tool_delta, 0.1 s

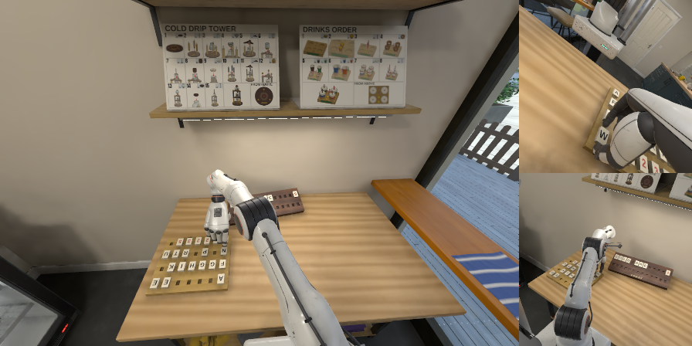R -167 764 545, 0 100 -1, 7 -1 -100, 24, tips 21 34 177, 22 99 178, 9 61 105, -14 57 94, -30 55 85. Base. Camera 805, 0 57 82, 100 0 0

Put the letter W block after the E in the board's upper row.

R500499504500500500501t500499500i500500500m500500500r500500500l500500500 B500500500
